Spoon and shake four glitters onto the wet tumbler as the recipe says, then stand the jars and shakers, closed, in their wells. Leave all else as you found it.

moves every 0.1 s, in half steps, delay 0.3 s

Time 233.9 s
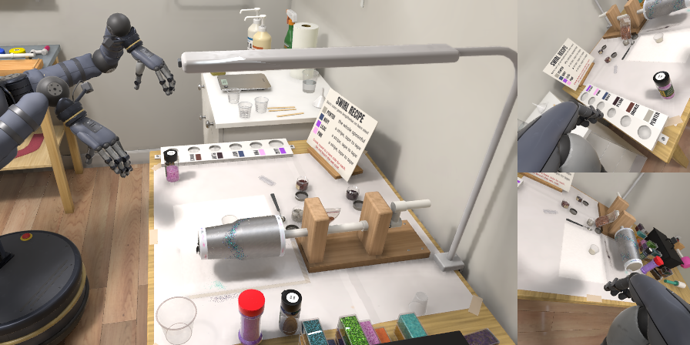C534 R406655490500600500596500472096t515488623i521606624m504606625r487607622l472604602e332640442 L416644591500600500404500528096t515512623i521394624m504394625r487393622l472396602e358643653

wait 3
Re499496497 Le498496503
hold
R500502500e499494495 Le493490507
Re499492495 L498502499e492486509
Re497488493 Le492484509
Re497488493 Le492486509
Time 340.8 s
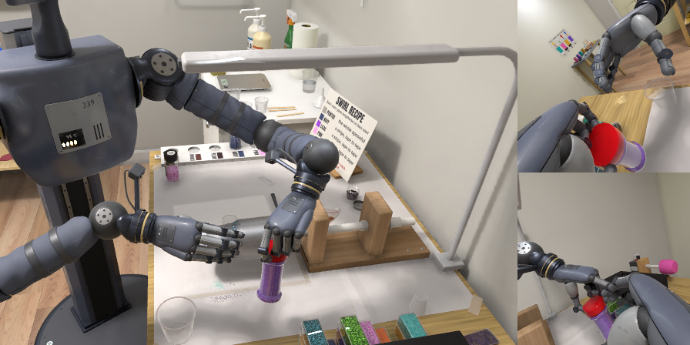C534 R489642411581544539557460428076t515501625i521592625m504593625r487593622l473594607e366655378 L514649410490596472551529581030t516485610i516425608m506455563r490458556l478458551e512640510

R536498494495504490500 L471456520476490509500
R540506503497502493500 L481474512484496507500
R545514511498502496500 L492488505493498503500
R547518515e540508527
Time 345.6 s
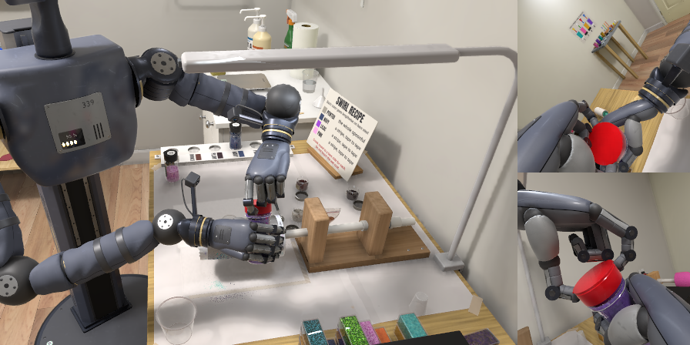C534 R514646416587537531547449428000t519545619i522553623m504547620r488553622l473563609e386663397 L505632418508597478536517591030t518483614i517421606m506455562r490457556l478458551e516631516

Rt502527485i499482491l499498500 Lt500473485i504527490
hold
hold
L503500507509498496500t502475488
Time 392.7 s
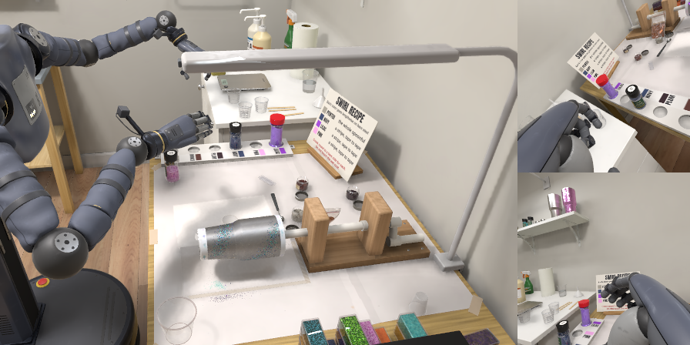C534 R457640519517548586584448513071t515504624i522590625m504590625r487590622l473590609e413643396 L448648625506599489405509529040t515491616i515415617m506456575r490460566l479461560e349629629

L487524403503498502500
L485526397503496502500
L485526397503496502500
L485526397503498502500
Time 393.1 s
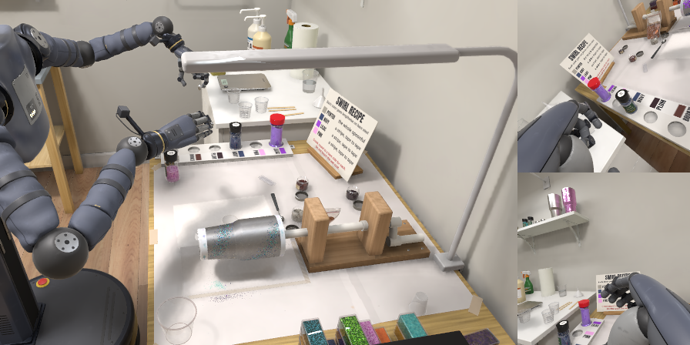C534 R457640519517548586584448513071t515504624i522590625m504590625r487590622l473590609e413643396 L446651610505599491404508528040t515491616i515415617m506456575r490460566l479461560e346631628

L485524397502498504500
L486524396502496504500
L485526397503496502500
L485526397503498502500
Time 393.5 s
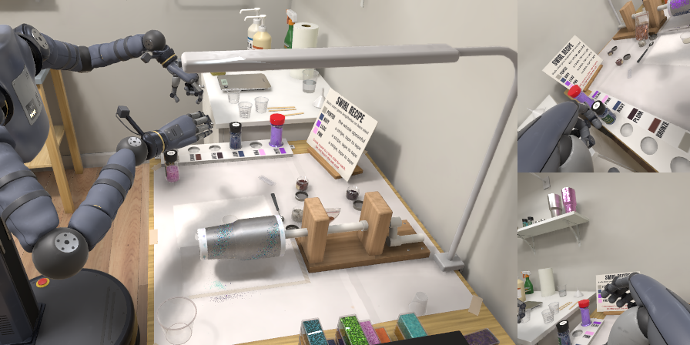C534 R457640519517548586584448513071t515504624i522590625m504590625r487590622l473590609e413643396 L443658584503600494403505525040t515491616i515415617m506456575r490460566l479461560e349637625

L485524397503498502500
L487526398503496502500
L488524401503496502500
L487522410503498502500
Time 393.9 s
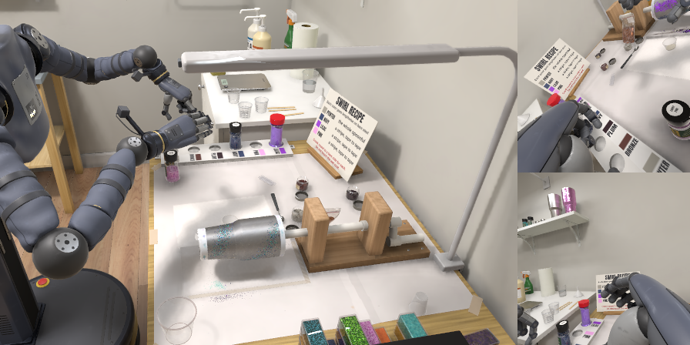C534 R457640519517548586584448513071t515504624i522590625m504590625r487590622l473590609e413643396 L440663564502600497403503523040t515491616i515415617m506456575r490460566l479461560e359646617

L490516433
L494510456502500501500
L496506479
hold
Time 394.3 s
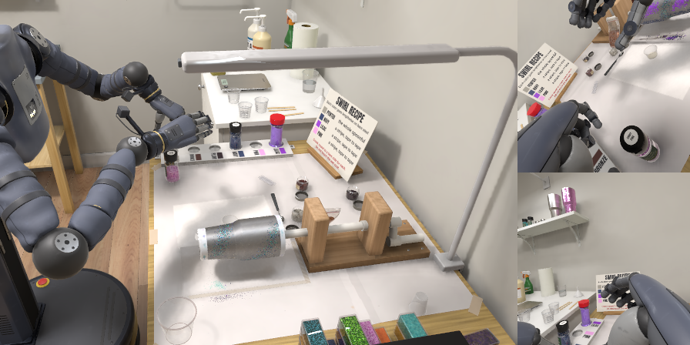C534 R457640519517548586584448513071t515504624i522590625m504590625r487590622l473590609e413643396 L437668543501600500402501521040t515491616i515415617m506456575r490460566l479461560e368655606

hold
hold
L500506500
L500514500
L500524500
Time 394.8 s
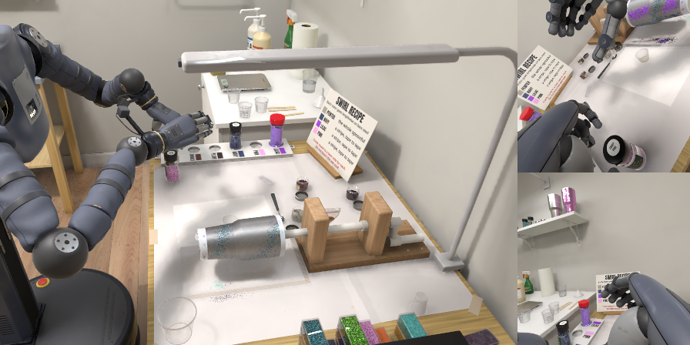C534 R457640519517548586584448513071t515504624i522590625m504590625r487590622l473590609e413643396 L437669540500600500402500521040t515491616i515415617m506456575r490460566l479461560e370656604

L500532500
L498536499
L498534499
L500526500
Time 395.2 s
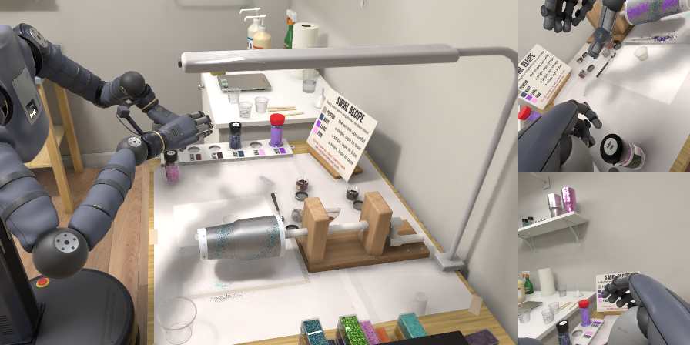C534 R457640519517548586584448513071t515504624i522590625m504590625r487590622l473590609e413643396 L437673540500600500402500521040t515491616i515415617m506456575r490460566l479461560e367657604

L500518500
L500508500
hold
Lt499498497i500504494
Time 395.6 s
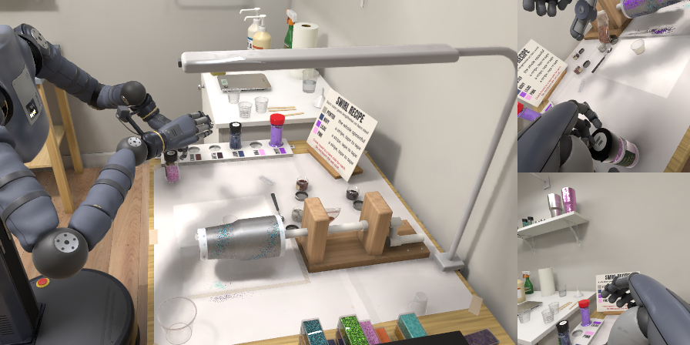C534 R457640519517548586584448513071t515504624i522590625m504590625r487590622l473590609e413643396 L436680540500600500402500521040t515491616i515415617m506456575r490460566l479461560e364659604

Lt501488491i501512491
Li502512493
Lt502491494i502510497
Lt501498499i500499500
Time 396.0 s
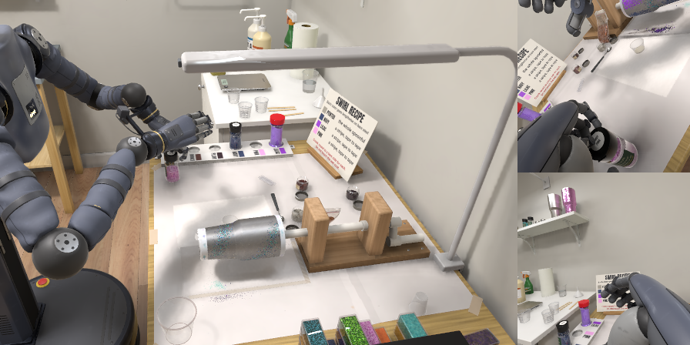C534 R457640519517548586584448513071t515504624i522590625m504590625r487590622l473590609e413643396 L436680540500600500402500521032t515486612i515422611m506456574r490460566l479461560e364659604

Lt500496499i502511496m500500499r500500499l500500499
Lt500487497i503519492m500500497r500500497l501500497
Lt501480494i504523489
Lt502479493m500500497r500500497l501499497
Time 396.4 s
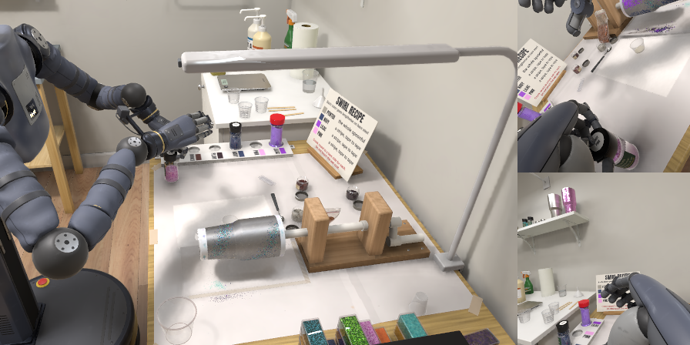C534 R457640519517548586584448513071t515504624i522590625m504590625r487590622l473590609e413643396 L436680540500600500402500521023t517480607i517427608m506456574r490460566l479461560e364659604

L500494500t502477491i504522489m500500497r500500497l501500497
L500486500m500500497r500500497l500500498
L500474500m500500497r500500497l500500498
L500468500
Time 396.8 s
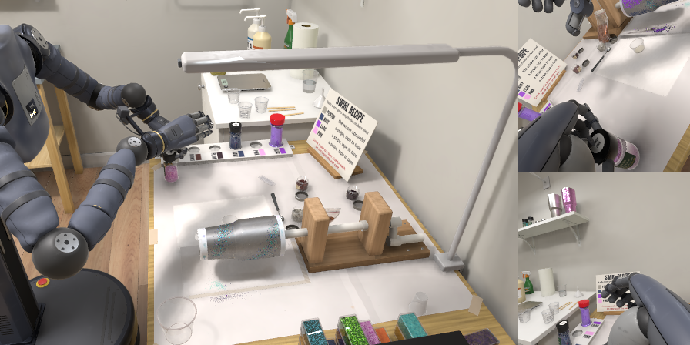C534 R457640519517548586584448513071t515504624i522590625m504590625r487590622l473590609e413643396 L436679540500600500402500521023t517481608i517429608m506456569r491460561l479461555e364659604

L498472499t501479492m500500497r500499497l500499498
L500480500
L500488500m500500497l500499498
Lm500499498r499499499
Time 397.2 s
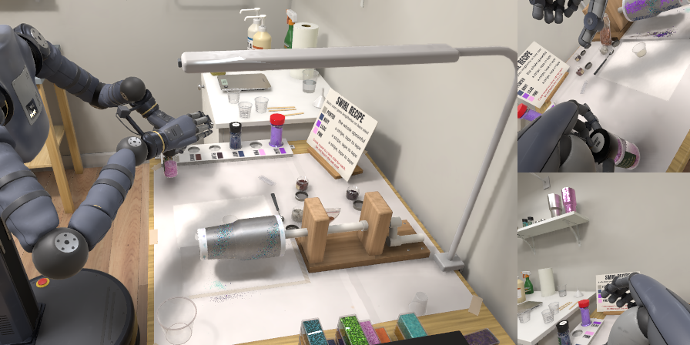C534 R457640519517548586584448513071t515504624i522590625m504590625r487590622l473590609e413643396 L436674540500600500402500521023t517481608i517429608m506456566r491460559l479460553e367658604

hold
hold
R501502494t500504500i499498500m500499500r500497500l499499500 L510492492496500495500i504522489m500499499r500498499l500499499
R504504486502502501500t501512500i499494500m500497500 L519480481492502490500
R507506476504504500500t500505500i500498500m500499500 L533466466486506484500
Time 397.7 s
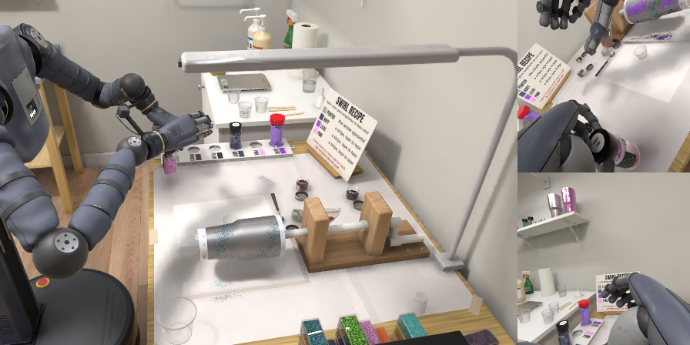C534 R457640519517548586584448513071t515504624i522590625m504590625r487590622l473590609e413643396 L436673540500600500402500521023t517481608i517429608m506455563r490459557l478459551e368657604

R510506469506506501500t500499500m500498500l499503499 L545454453480508479500
R511510462508506502500i500501500m500498500 L552446445476510474500
R512510461508506502500 L554442442473510472500
R515512456508508502500 L556444443473510472500
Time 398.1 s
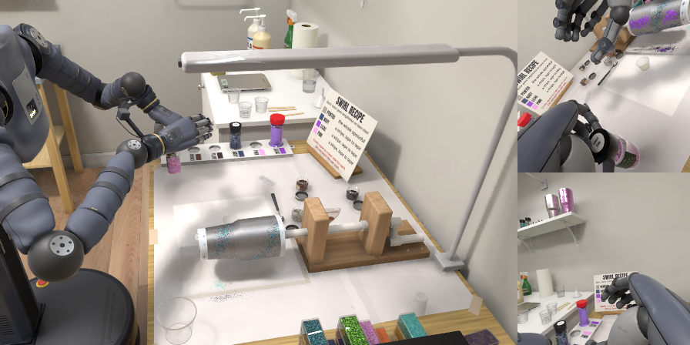C534 R458641514519546587585448509062t515510624i521587625m504589625r487588622l473586610e409644393 L444666532511599490404514524024t517481608i517429608m506454563r490457556l478458551e371658600

R519512453509508501500 L555446445474510470500
R522512453509510501500e463510480 L552446445476510471500
R523512458508510502500 L549450450476508474500
R523514481508508502500 L539462463482506480500
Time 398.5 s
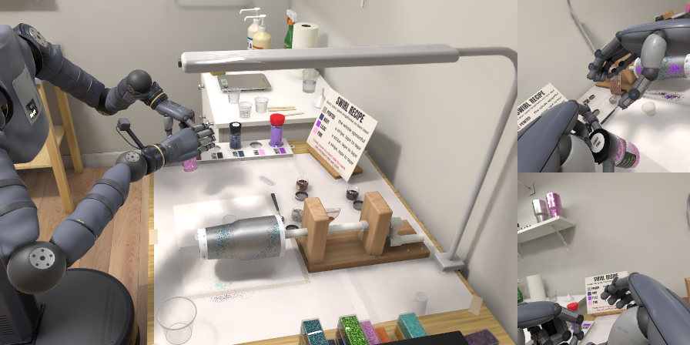C534 R462644504523541588586449501064t515508624i521587625m504587625r487588622l473587610e400647388 L457653519530590469412539526024t517481608i517429608m506454563r490457556l478458551e376661593

R520518505 L525476475487504487500
R517520529502502501500 L512488488493502493500
R515520544
R515518549 L500500500
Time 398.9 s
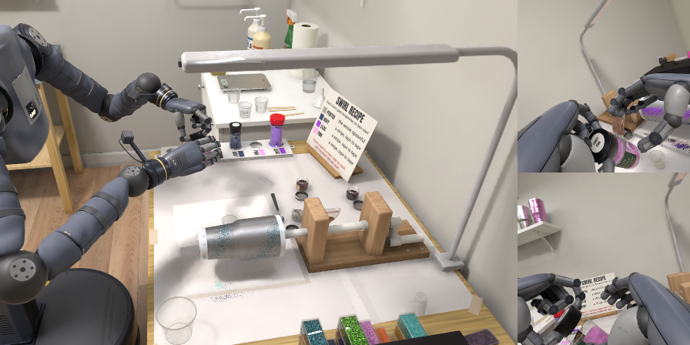C534 R467646499527537589587450494064t515508624i521587625m504587625r487588622l473587610e396650388 L465645510540580456419554525024t517481608i517429608m506454563r490457556l478458551e380662587

R512518545t500505500i500495500m500496500r500496500l500500499
R512516538t500513500i500488500m500488500r500489500l500492499
R511512532i500488500m500488500r500489500
R506508525t500505500i500498500m500499500r500494499e510508522
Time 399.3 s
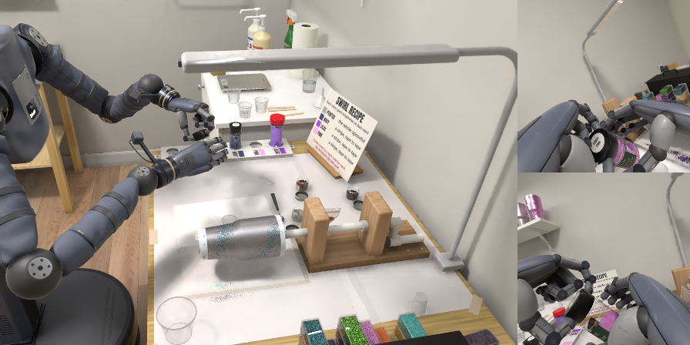C534 R471651509528537589587451493062t515508624i521586625m504586625r487587622l473586610e400656398 L466644509542579455421556524024t517481608i517429608m506454563r490457556l478458551e380662587

R504506516t501516497i500493499m500497499r500494499l499495499e508504514
Rt500504500i500495500m500494500r500495500l499495500e503502507
Rm500489500r500495500l500494500
R500500500t499499501i500497500m500496500r500495500l500494500
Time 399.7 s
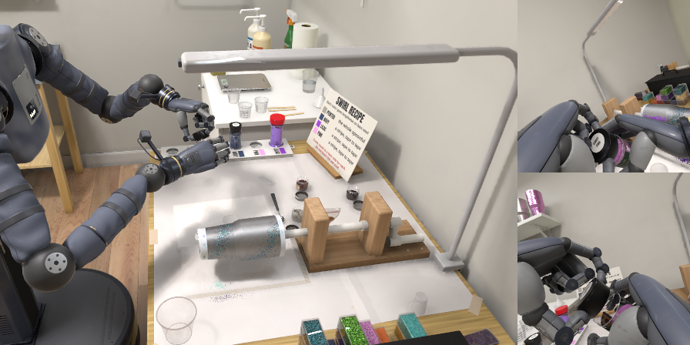C534 R472653515528537589587451493042t515519624i521576625m504578625r487576621l473579609e402659403 L466644509542579455421556524024t517481608i517429608m506454563r490457556l478458551e380662586

Ri500496500m500496500r500495500
Rt500503500i500496500
Rt501508498i500496499
Rt502522494i500489497m500494498
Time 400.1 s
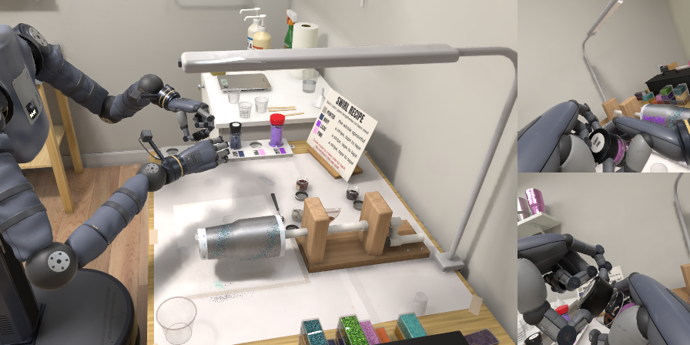C534 R472653515528537589587451493029t515525624i521570625m504569625r487569621l472571609e402659404 L466644509542579455421556524024t517481608i517429608m506454563r490457556l478458551e380662587

Rt500502501i500497500m500495500r500496500l500495500
Rt499491503r500495500
Rt499488503i500501502m500497501r500495500l500495500
Ri500498501m500496501r500495500l500495500
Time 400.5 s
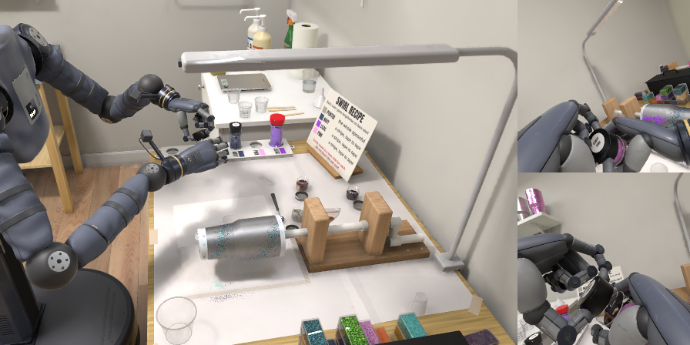C534 R472654515528537589587451493009t516538621i521561623m504564624r487567621l472569609e402659404 L466644509542579455421556524024t517481608i517429608m506454563r490457556l478458551e380662587

Ri500496500m500495500r500495500l500496500
Ri500494500m500495500r500495500l500495500
Ri500495500m500494500r500495500l500496500
Ri500495500m500495500r500495500l500495500
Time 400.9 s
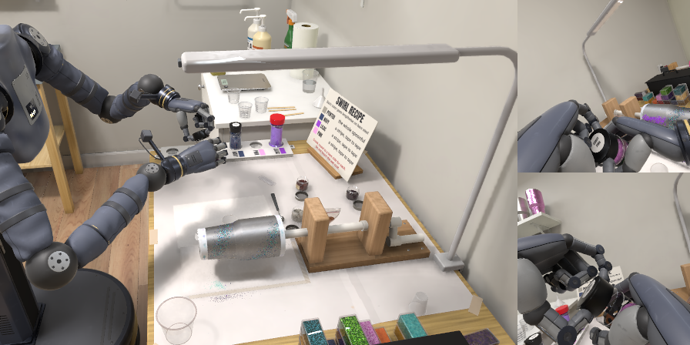C534 R472653515528537589587451493018t515526625i521561626m504559626r487560622l472562609e402659404 L466644509542579455421556524024t517481608i517429608m506454563r490457556l478458551e380662587

Ri500494500m500495500r500495500l500495500
Rt500507499i500498499m500499499r500494500l500493500
Rt502521494i499491495m500496497r500496500l500495500 Lt500480493
Rt504536486i499483491m501493495l501499500
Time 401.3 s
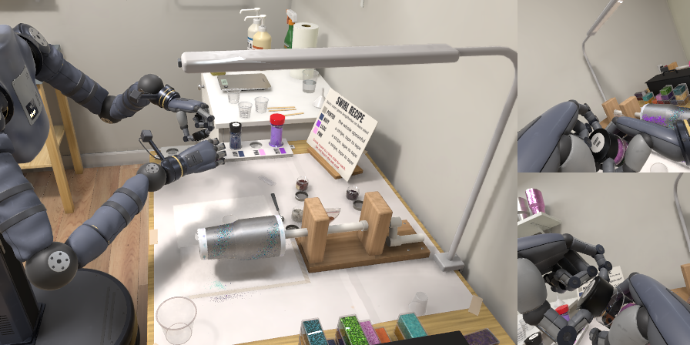C534 R473653515528537589587451493012t515526625i521555626m504552626r487552622l472555609e402659404 L466644509542579455420556524024t517481608i517429608m506454563r490457556l478458551e380662587

Rt505539480i499481490m501491495l503496499
Rt503530485i498484492l504495498
Rm500495498r500499500
Ri498482491
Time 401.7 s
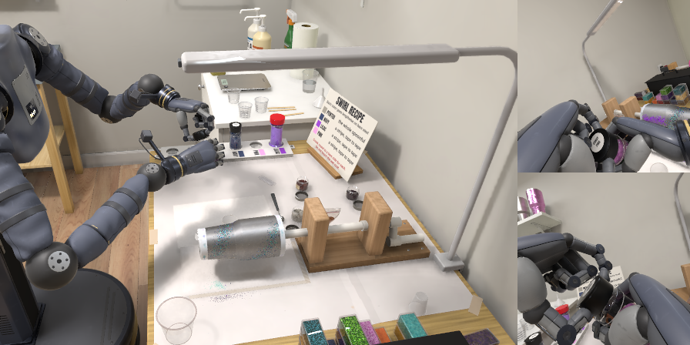C534 R472654515528537589587450493000t517540621i523548623m505546622r487549622l471553610e402659404 L466644509541579455420556524024t517481607i517429608m506454563r490457556l478458551e380662586

Rt503528486
hold
Ri498483491 L500500500502502501500
L499500502504502505500
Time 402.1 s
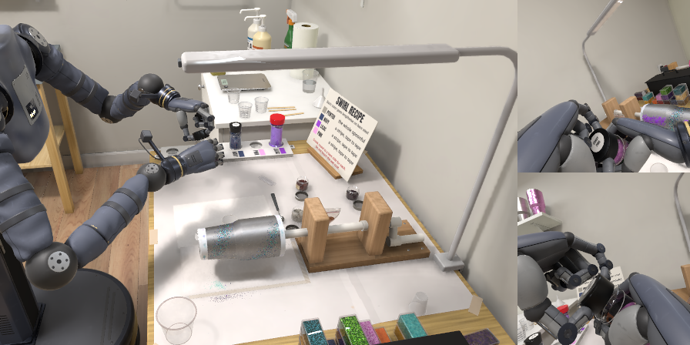C534 R472654515528537589586450493000t516540621i521549623m505543621r487548622l472551609e402659404 L466644509541579455420555524024t517481607i517429609m506454563r490457556l478458551e380662586

L499498502505504510500
L499496502508504514500
L498496503508506517500
L496496502510506518500
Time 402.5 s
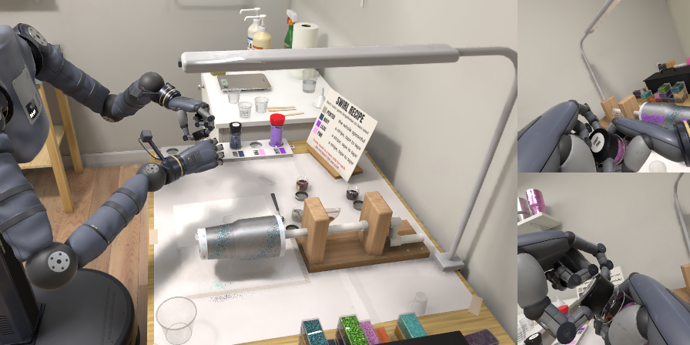C534 R472654516528536589586450493000t517540621i521549623m505543621r487548622l472551609e402659404 L466643509537582456419552526024t517481608i517429608m506454563r490457556l478458551e382660587

R502500497t501528486l504497499 L496496502510506518500
L496494502509506520500
L496494502510506522500
L496494502511508521500
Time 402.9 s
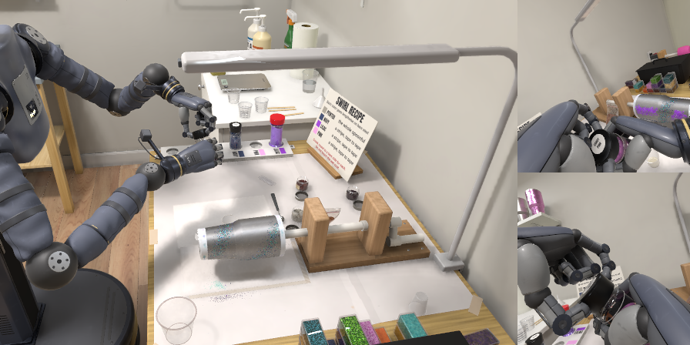C534 R472653516528536589587451493000t517540621i521549623m505542621r487548622l473549608e402659404 L466643510526588460414540532024t517481609i517429608m506454563r490457556l478458551e388655588

L493494503511508521500
L493494503511506521500t499478489i504520491
L493494503508506517500
L493496503506506513500t499476488i503522492
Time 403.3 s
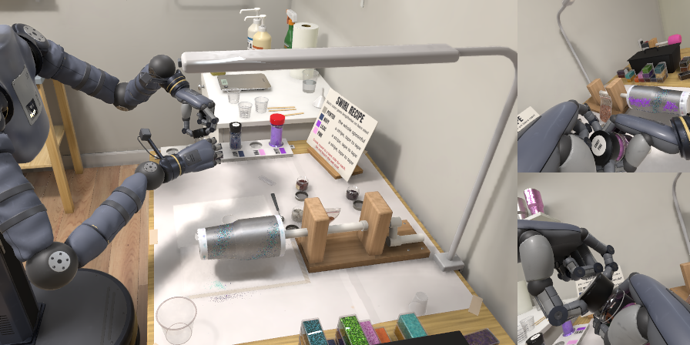C534 R471653516528536589587452492000t518540621i521549623m505542620r487548622l474548608e402659404 L465642510512593466411525538025t517482611i517429606m506454563r490457556l478458551e394649587

L495496501504504509500
Rt500527487i498484492m500499499l502498499 L496498500
Lt502480490
hold
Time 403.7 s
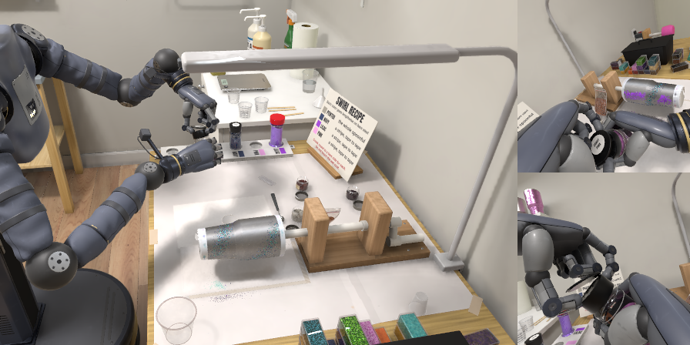C534 R472653516529536589587451492000t517540621i521549623m505542620r487548622l474549608e401660404 L465642511506595468410519540022t516479609i519429607m506454563r490457556l478458551e397646587

Lt502492498i502520491
Ri499486493 Lt500500502i501513495
Lt500506504i501507499
Lt500508503i501504500
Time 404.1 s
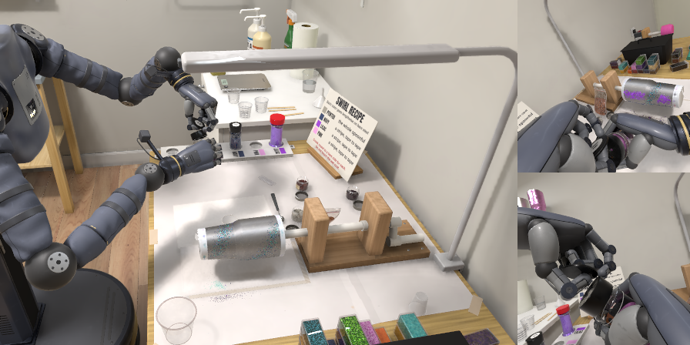C534 R471654516529536589586449493000t515539621i521547623m504542620r487548622l473550608e401660404 L465641510505595469410518541000t518461601i519440604m506454562r490457556l478458551e398645586

L493506500500500500500t500507504i500503501m500501501l500500501
Ri500485492 L495504501499500497500t499512511i498493510m500501505r500502503l500500503
L497502501497498493500t498521517i497482515m500501507r500501505l501502507
L500500500493496489500t498523514i498479513m500502508r500502506l501502504
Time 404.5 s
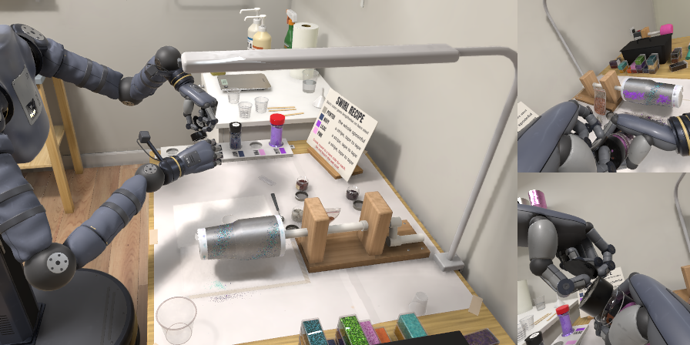C534 R472654516529536589586449493000t515539621i519548623m504542620r487548622l473550608e400661405 L465641510505595469411518541007t518468605i518438607m506455563r490457556l478458551e398645586

Rl503497498 L502492501491494485500i499482507m500501507l500501502
Rt501526488 L502486501492494483500t499508502i500489502r500500502l500500502
Rl502497499 L504482500491494480500i500496501r500500502
L506480501487492476500i500499500r500500502
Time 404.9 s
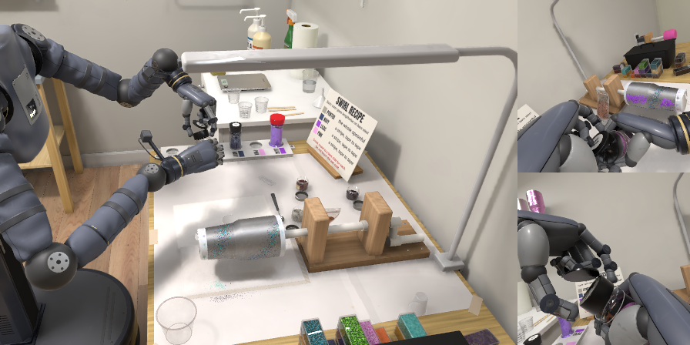C534 R473653515528536589586450493000t515540621i520549623m504542620r487548622l473549608e402659404 L466640511513593465411527537041t516492623i515415624m506457572r490460562l478460556e395648588

L508472502486492473500r500500502l500500501
L511466505486492473500r500500502l500500501
L515464502489494479500
L522464499494496487500
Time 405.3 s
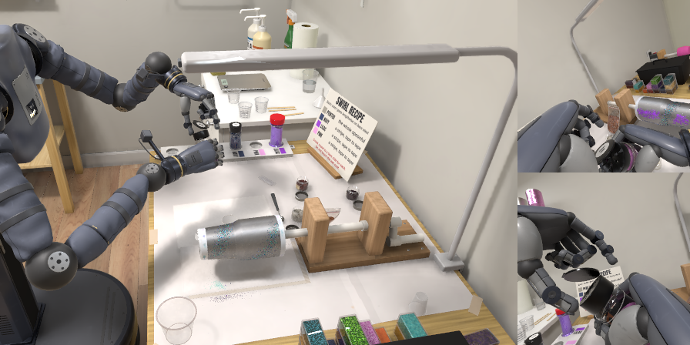C534 R472654515528537589587451493000t515540621i520549623m504542620r487548622l472548608e402659404 L468635511531585458416545530047t515496623i515411624m506457574r490459564l478460558e391653588

L525464497497498493500l501501501
L526466495
L518468502
L502470508
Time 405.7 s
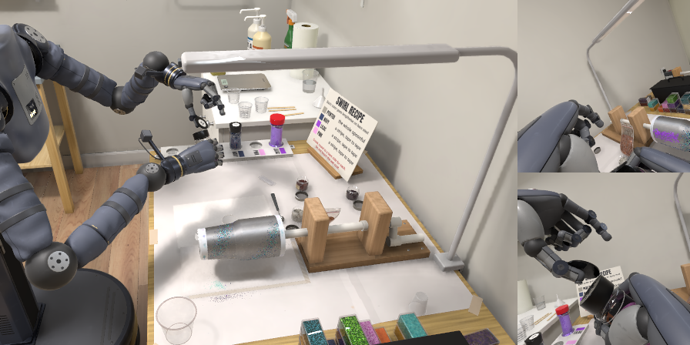C534 R472654515528537589587451493000t515540621i520549623m504542620r487548622l472548608e402659404 L472627511542579455421556524047t515496623i515411624m506457574r490459566l478460559e392653586

L486474515
Rl503497499 L476476520
L474482519
L480488514
